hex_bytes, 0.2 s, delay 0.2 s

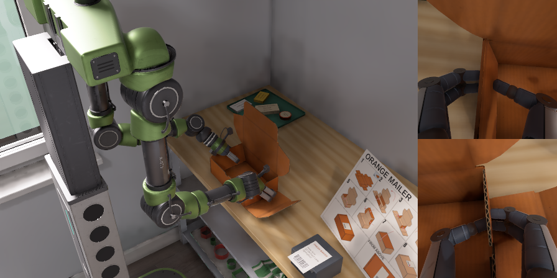R 152 1281 1342, 55 76 35, 52 2 -85, 0, tips 0 -3 124, 12 11 131, -12 11 132. L 34 1259 1532, 54 78 31, 51 -1 -86, 16, tips 0 16 123, 12 -17 127, -12 -17 127. Base. Camera 1296, -4 60 80, 100 6 0

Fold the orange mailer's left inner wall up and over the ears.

800800800800800800FFF8008008008008008008008008007DB7F082F800800800FF68007F47FE80080D7FD80080D803800800800
